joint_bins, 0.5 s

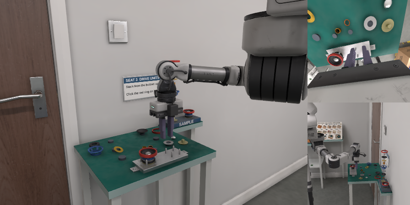R joints 80 82 -89 130 -95 96 -117, 596 -92 74, 0 0 -100, -22 -97 0, 21. Torso joints 632. Base. Camera 121 467 354, 67 -70 -22, -73 -69 -2

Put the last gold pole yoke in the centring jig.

157 125 119 98 118 119 69 49 127 128 128 128
